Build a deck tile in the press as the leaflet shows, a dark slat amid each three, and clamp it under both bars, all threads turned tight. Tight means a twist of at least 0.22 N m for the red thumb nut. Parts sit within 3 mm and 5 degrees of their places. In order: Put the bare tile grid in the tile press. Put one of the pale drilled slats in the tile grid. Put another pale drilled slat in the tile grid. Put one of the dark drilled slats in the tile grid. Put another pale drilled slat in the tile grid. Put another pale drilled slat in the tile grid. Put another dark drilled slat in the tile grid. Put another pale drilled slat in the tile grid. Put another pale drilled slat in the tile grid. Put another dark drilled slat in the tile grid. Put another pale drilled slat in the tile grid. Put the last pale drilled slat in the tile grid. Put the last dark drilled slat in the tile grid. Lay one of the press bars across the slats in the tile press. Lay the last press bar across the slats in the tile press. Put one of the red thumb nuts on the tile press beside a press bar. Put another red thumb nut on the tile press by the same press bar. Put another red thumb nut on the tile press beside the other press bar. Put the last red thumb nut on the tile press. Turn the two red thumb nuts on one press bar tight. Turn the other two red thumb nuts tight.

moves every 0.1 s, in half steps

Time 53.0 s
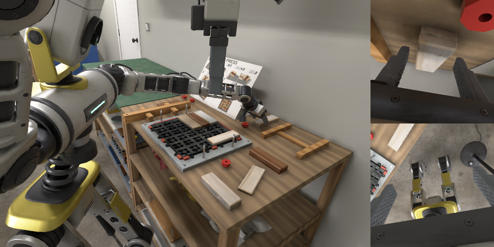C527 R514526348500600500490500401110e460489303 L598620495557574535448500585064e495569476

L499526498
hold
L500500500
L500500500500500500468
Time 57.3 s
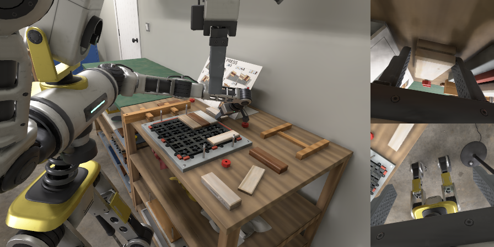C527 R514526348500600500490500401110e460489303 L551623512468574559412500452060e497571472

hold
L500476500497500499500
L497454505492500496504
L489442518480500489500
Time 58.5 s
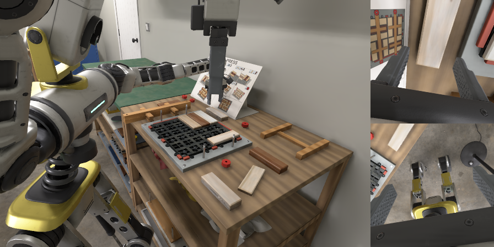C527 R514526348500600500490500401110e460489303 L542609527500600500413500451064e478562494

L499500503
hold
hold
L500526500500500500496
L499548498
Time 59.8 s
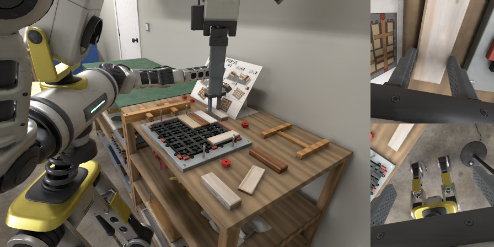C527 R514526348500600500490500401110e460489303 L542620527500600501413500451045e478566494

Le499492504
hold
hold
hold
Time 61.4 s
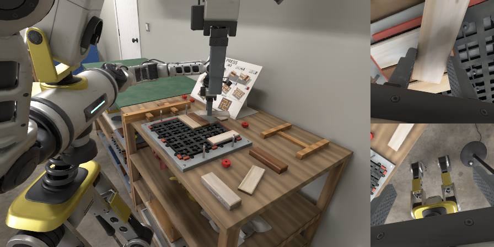C527 R514526348500600500490500401110e460489303 L530606484500600501505501400045e461562503

L475506413498434501500
L478514421498440501500e511508495
L484522442500454500500e504506499
L490526461499470498500
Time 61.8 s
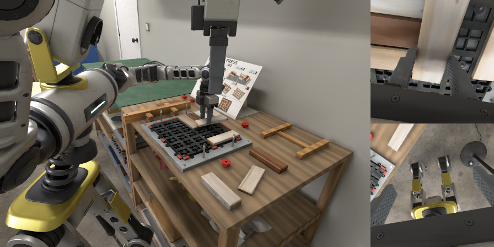C527 R514526348500600500490500401110e460489303 L525609468499600501547501412045e463563502

L496518480497484499500
L498508494
hold
hold
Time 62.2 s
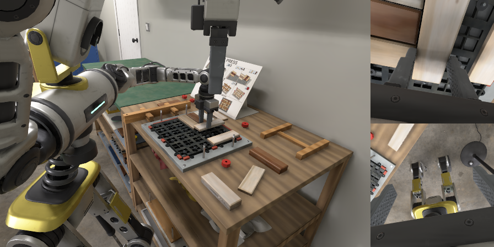C527 R514526348500600500490500401110e460489304 L524611466500600500553500415045e463564502

L503506503
L504512505
L503514501
L502512499502500499500
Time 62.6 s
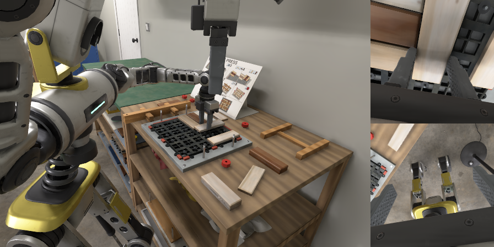C527 R514526348500600500490500401110e460489304 L525613466500600500553500415045e463564502

L500510500
L500508500500500500510
L501504502500500500509
hold
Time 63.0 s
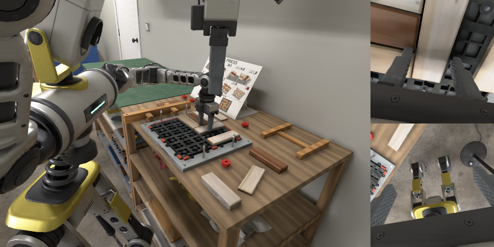C527 R514526348500600500490500401110e460489304 L525615466500600501553500415055e463565502

hold
hold
hold
L503472497500504500500
L510444491500510500510
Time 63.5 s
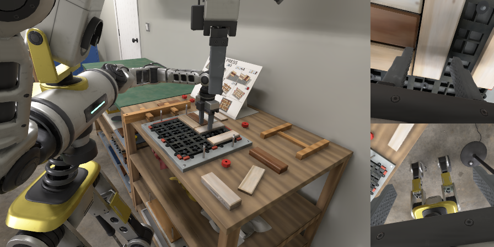C527 R514526348500600500490500401110e460489304 L525613466500600501552501414054e463565502

L532432473500528500500
L555438456501546502500
L570460443501560502500e588504447
L577482436500568500500e580484448
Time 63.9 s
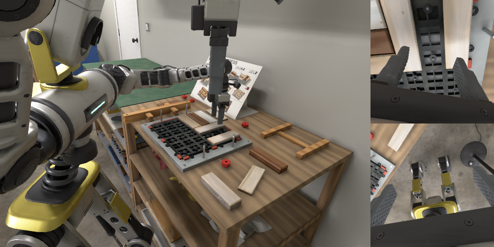C527 R514526348500600500490500401110e460489304 L538600456499600501516501401064e478567494

L579494436500570500500e575482443
L579500436500568500500e571480438
L581502437500568500500e567482431
L581500437499570498500
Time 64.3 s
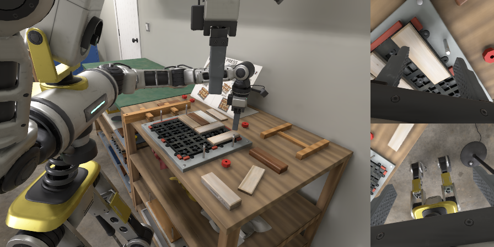C527 R514526348500600500490500401110e460489303 L555599442499600501465501406064e494562480

L579502436499570498500
L579508438500568500500
L578520440500566500500
L569532445499560498500
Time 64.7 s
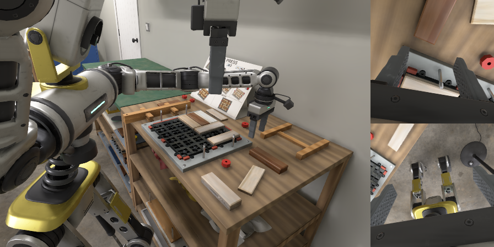C527 R514526348500600500490500401110e460489303 L572602429499600501424500435064e506559459

L545544463499540498500
L524548482499520498500
L509534495
L504512499499502498500
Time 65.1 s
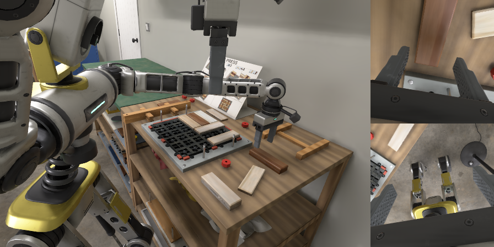C527 R514526348500600500490500401110e460489303 L577609425500600501415500447064e509560449

hold
hold
L503526501498498501496
L506550500
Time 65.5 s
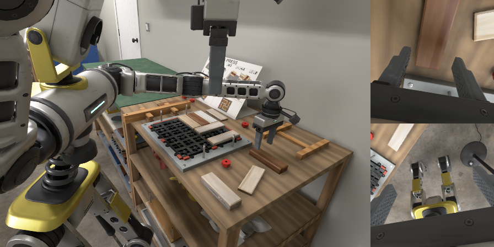C527 R514526348500600500490500401110e460489303 L577613425500600500415500447060e509561448

L504556501
L502542499
L500524500
hold
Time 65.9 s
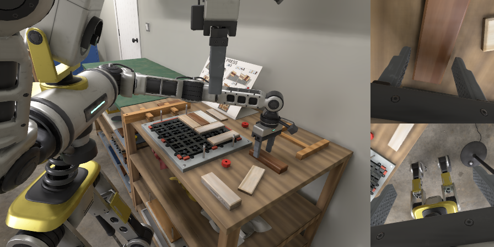C527 R514526348500600500490500401110e460489303 L578621425500600500415500447060e509565446

hold
L500500500500500500476
hold
hold
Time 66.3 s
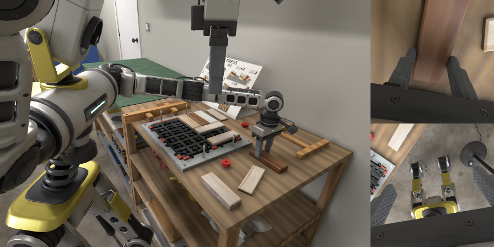C527 R514526348500600500490500401110e460489303 L578621425500600500415500447045e509565446

hold
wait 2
L498470501500498500500
L494440502500494500500
L479416515500478500500e493468546
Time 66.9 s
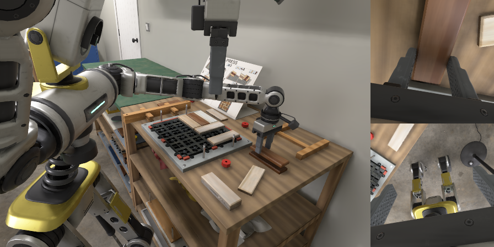C527 R514526348500600500490500401110e460489303 L577614425500600500417500445045e509563448

L458412528500460500500e483472574
L439432540498444501500
L429464547499432503500
L426486550499428503500
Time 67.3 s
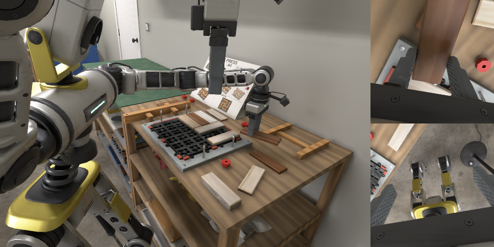C527 R514526348500600500490500401110e460489303 L565600433500600500444500417045e503560466

L425496548501428502500
L423500549501428502500
L423502549499426503500
L424504551498426501500e439502567
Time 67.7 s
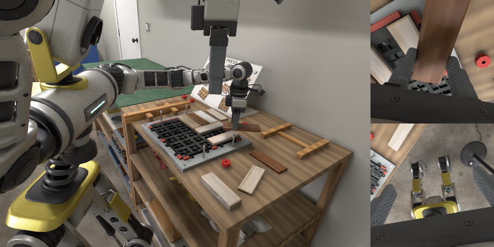C527 R514526348500600500490500401110e460489303 L551599442500600500488500401045e491564482

L425508548500428500500
L428524545501430502500
L436540543499438503500
L456550528498458501500
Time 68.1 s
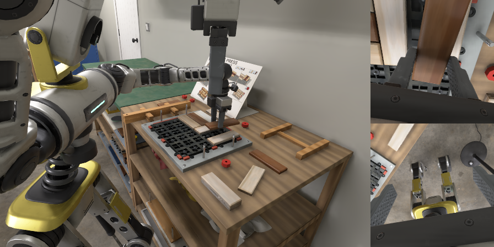C527 R514526348500600500490500401110e460489303 L534604454500600500544500410045e477564495

L477548513500478500500
L493530504
hold
L500500500
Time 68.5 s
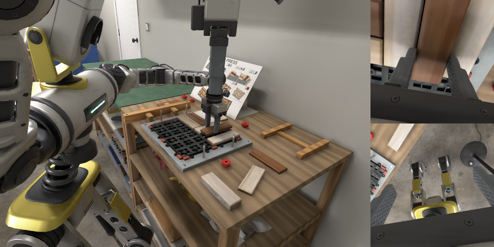C527 R514526348500600500490500401110e460489303 L531611455500600500553500415045e473565497

L500500500
hold
L501506502
L501510502
L500514500
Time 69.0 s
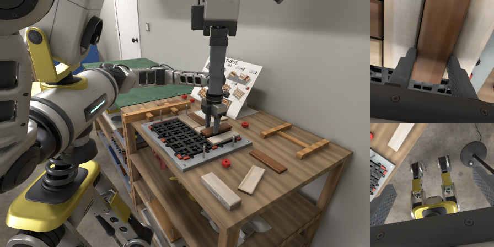C527 R514526348500600500490500401110e460489303 L531612456500600500553500415045e473565497

L500514500
L500510500
L500506500500500500510
L500504500500500500509
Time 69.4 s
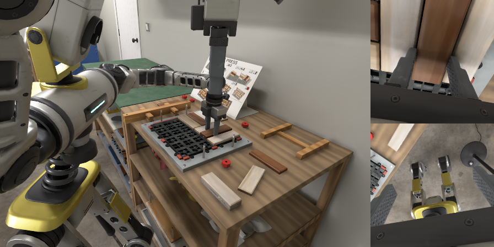C527 R514526348500600500490500401110e460489303 L531615455500600500553500415055e472566497

hold
hold
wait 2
L504474511500492500500
L509452529500478500510
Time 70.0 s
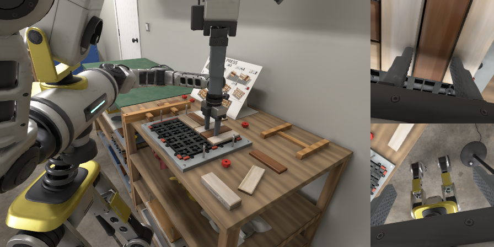C527 R514526348500600500490500401110e460489303 L531614456499600500553500415054e472565497

L518454559500458500500
L526470582500440500500
L530486596500430500500
L531496599502426499500
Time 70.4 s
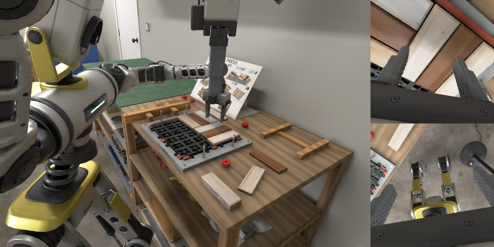C527 R514526348500600500490500401110e460489303 L536606473500600499584500445064e470562499

L530500597502426499500
L530500597500428500500
L530500597500428500500e513492494
L532502595502428499500
